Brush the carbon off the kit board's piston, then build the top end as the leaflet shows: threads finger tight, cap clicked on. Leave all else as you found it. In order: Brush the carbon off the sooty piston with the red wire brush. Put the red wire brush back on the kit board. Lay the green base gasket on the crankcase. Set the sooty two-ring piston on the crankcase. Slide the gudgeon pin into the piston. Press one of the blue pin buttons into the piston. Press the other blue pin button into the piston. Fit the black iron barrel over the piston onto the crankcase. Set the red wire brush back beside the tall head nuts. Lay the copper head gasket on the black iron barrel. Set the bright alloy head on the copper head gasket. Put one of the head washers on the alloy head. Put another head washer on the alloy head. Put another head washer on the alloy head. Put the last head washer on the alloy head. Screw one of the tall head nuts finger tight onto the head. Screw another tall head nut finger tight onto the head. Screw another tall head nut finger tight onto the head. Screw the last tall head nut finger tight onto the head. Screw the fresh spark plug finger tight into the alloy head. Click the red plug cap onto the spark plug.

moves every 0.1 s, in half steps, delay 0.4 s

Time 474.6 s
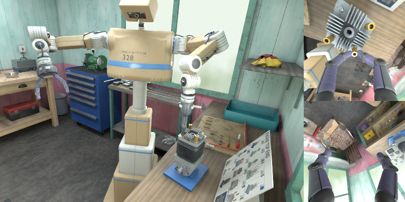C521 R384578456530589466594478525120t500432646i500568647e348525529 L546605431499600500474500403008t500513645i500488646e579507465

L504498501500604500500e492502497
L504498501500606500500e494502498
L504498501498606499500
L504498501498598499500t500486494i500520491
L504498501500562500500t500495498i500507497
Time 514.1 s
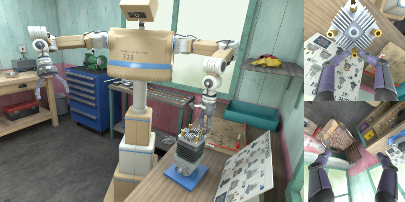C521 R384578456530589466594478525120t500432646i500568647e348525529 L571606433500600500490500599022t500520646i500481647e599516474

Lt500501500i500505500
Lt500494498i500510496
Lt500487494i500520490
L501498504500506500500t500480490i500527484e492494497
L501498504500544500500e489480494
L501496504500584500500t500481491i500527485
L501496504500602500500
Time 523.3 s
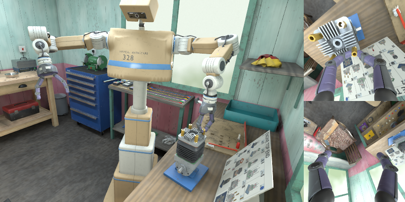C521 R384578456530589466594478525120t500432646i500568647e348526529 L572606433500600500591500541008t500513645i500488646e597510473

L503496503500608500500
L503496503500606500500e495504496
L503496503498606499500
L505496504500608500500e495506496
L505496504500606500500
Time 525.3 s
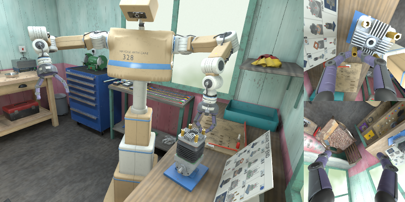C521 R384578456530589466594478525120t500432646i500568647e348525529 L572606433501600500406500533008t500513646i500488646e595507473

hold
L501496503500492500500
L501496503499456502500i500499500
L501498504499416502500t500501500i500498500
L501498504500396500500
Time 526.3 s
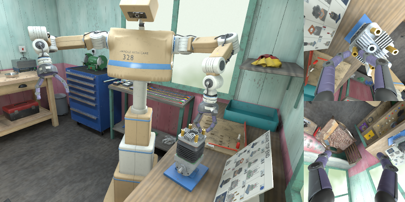C521 R384578456530589466594478525120t500432646i500568647e348525529 L572606433500600500402500482019t500518646i500483646e597509473

L501498503500392500500
L501498504500392500500e494500498
L499498502500394500500
L499498502500394500500e493498495
L501498503500394500500
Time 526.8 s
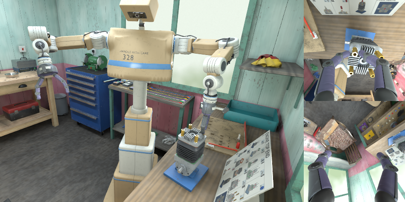C521 R384578456530589466594478525120t500432646i500568647e348525529 L572606433500600501452500412021t500519646i500481647e598514474

L501496503498392499500e496502499
L501498503500394500500e495498496
L499498502500396500500
L501498503500392500500e495498496
L501496503500392500500
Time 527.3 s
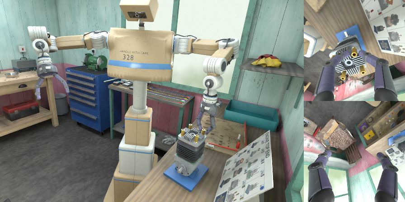C521 R384578456530589466594478525120t500432646i500568647e348525529 L572606433500600500558501418021t500519646i500481647e598514474

L501498503500394500500e493498495
L501498503500392500500
L501496503498394499500e499504497
L501498503500394500500e493496495
L501498503500394500500
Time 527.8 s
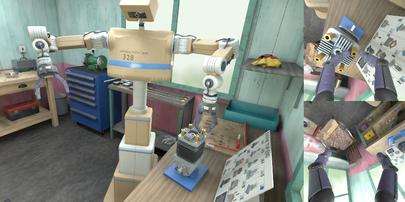C521 R384578456530589466594478525120t500432646i500568647e348525529 L572606433500600500600500505021t500519646i500481647e598514474

L501498503498396499500e497500497
L501498503498394499500
L501496503499400502500
L503498503499438502500e497504501
L503498503500476500500
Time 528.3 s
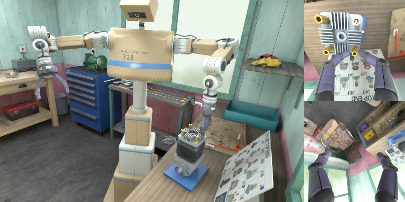C521 R384578456530589466594478525120t500432646i500568647e348525529 L572606433500600501549499587021t500519646i500481647e598514474

hold
hold
L501498504500498500500
L501500504500496500500t500495500i500505500
hold
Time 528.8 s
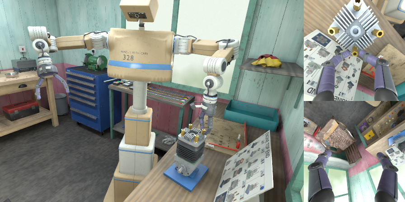C521 R384578456530589466594478525120t500432646i500568647e348526529 L572606433500600500483500599021t500519646i500481647e598515474

Li500506500
Lt500495500i500506500
Lt500501500i500506500
Lt500497499i500506498
Lt500489495i500516492
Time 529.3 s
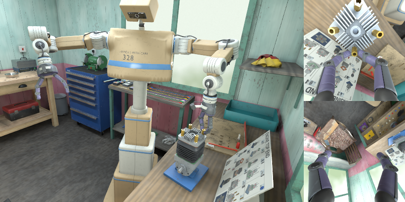C521 R384578456530589466594478525120t500432646i500568647e348526529 L572606433500600500481500598015t500516646i500484647e598515474

Lt500481491i500525486
L501498504500506500500t500480491i500527485
L501496504500544500500t500480491i500527485
L499496504500586500500t500481491
L499496502500604500500
L501496503499604502500e495482496
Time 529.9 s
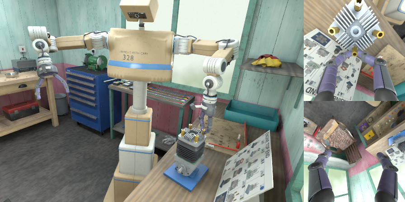C521 R384578456530589466594478525120t500432646i500568647e348526529 L572606433500600501481500598008t500513646i500489646e598515474

L501496504500606500500
L501496504500606500500
L501496504500606500500
L501496504500608500500
L501496504500608500500
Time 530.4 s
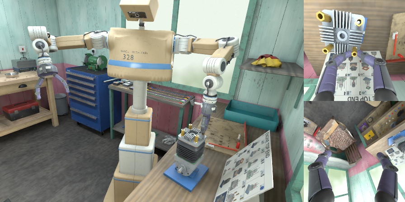C521 R384578456530589466594478525120t500432646i500568647e348525529 L572606433500600500559500580008t500513646i500488646e598512474

L501496504500608500500
L501496504500606500500
L502496505501606498500e493504495
L502496505501608498500
L502496505500608500500e498500499
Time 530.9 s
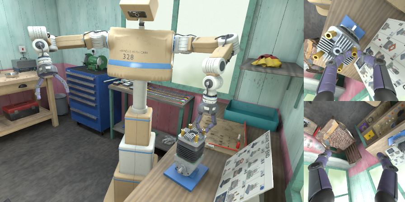C521 R384578456530589466594478525120t500432646i500568647e348525529 L572606433499600500600501493008t500513646i500488646e597509473

L502496505500608500500
L503496503500608500500e495506496
L503496503500606500500
L503496503500608500500e497504497
L503496503498608499500
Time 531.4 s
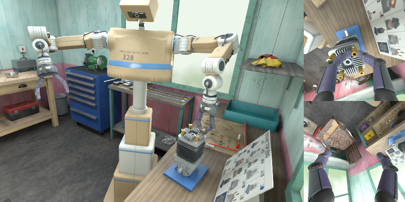C521 R384578456530589466594478525120t500432646i500568647e348525529 L571606433500600500547500412008t500513646i500489646e597508473

L503496503498604499500
L503496503500604500500e493502495
L504496501500606500500
L504496501500608500500e495502496
L503496503500608500500e495508496
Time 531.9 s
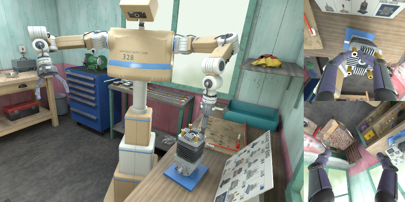C521 R384578456530589466594478525120t500432646i500568647e348525529 L571606433500600500451500413008t500513646i500489646e597509473

L504496501500608500500
L504496501500602500500
L501496503500564500500
L501498503500524500500
hold
